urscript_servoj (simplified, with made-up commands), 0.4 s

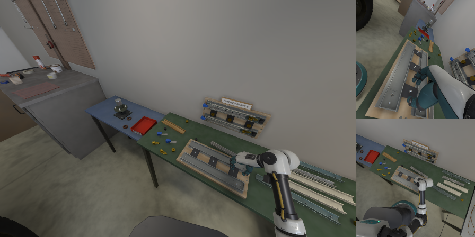R joints 12 22 110 53 -95 -43, 439 -232 91, 0 0 -100, 50 87 0, 39, tips 15 19 125, 24 73 125, 6 73 125, -10 40 67, -21 39 60. Torso joints 445. Base. Camera 75 13 698, 75 16 -64, 20 -98 0
servoj([0.2069, 0.3783, 1.9234, 0.9238, -1.6516, -0.7427])
rq_move(152)
set_thumb([0.015, 0.019, 0.125])
set_index([0.024, 0.073, 0.125])
set_middle([0.006, 0.073, 0.125])
set_ring([-0.010, 0.040, 0.067])
set_little([-0.021, 0.039, 0.060])
set_torso([0.445])
set_base([0.000, 0.000, 0.0000])

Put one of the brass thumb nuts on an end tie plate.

servoj([0.2106, 0.3625, 1.9275, 0.9063, -1.6633, -0.7422])
rq_move(160)
set_thumb([0.015, 0.021, 0.125])
set_index([0.024, 0.072, 0.125])
set_middle([0.006, 0.072, 0.125])
set_ring([-0.010, 0.040, 0.065])
set_little([-0.021, 0.040, 0.060])
set_base([0.005, 0.017, 0.0000])
